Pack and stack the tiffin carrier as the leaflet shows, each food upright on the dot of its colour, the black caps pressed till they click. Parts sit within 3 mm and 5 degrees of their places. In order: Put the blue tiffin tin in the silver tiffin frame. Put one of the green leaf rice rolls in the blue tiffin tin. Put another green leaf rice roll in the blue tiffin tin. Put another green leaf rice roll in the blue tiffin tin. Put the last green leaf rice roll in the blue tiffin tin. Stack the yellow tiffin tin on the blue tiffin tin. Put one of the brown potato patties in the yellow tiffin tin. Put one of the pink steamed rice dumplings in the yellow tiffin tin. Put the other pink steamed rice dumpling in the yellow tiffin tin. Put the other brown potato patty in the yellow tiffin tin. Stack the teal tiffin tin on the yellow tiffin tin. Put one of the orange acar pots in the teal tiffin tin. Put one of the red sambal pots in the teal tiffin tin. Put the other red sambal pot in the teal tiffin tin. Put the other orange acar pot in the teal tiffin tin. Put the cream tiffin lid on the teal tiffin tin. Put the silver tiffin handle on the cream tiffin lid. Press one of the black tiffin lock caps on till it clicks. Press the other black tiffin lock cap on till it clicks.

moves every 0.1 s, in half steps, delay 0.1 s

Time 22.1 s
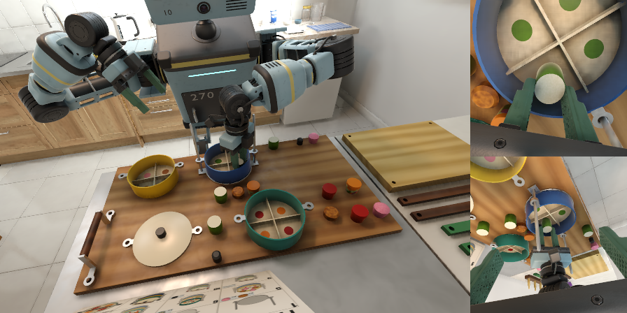C541 R437569398551585493514500599110e347568407 L494621382500600500557501582031e563553412

L500502500
hold
hold
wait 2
L502472501
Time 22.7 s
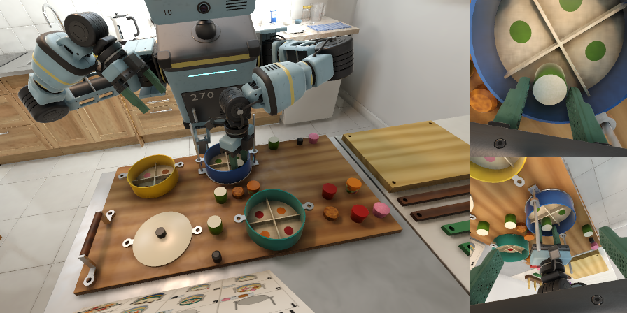C541 R437568399552585493514500599110e347568407 L494622382500600500557501582043e563553412

L502442501500500500513e504468509
L500418500e503454514
L502408501e500454514
L504412512500504500500e505456518
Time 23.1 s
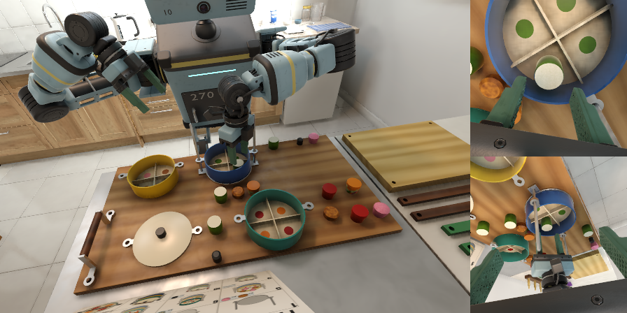C541 R437568399552585493514500599110e347568407 L494612382499600499557501582056e563547413

L507424526500510500500e512464519
L515452552501520498500e524474522
L520478577501528498500e536486525
L526502590500532500500e544496528
